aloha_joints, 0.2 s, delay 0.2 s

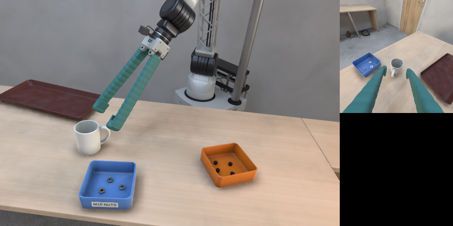R joints -31 14 114 126 -28 80, 880 314 119, 65 -5 -76, -9 -100 0, 100. Torso joints 175. Camera 1195 986 602, -56 -63 -54, -77 63 7
[-0.544, 0.243, 1.994, 2.196, -0.488, 1.395, 0.53, 0.175]

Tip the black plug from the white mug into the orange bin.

[-0.511, 0.326, 1.986, 2.059, -0.430, 1.519, 0.53, 0.175]
